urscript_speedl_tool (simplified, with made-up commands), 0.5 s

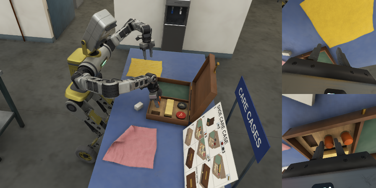R 143 992 1024, 29 95 -7, 22 0 98, 33. L 82 875 1413, 13 98 -15, 76 0 65, 50. Base. Camera 1037, 2 66 75, 100 -3 0

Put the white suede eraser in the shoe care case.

right: speedl(in_tool([-0.020, -0.001, -0.098, -0.04, 0.00, -0.13]), a=5)
right: rq_move(113)
left: speedl(in_tool([0.000, 0.000, 0.000, 0.00, 0.00, 0.00]), a=5)
left: rq_move(139)
set_base([0.000, 0.000, 0.000])
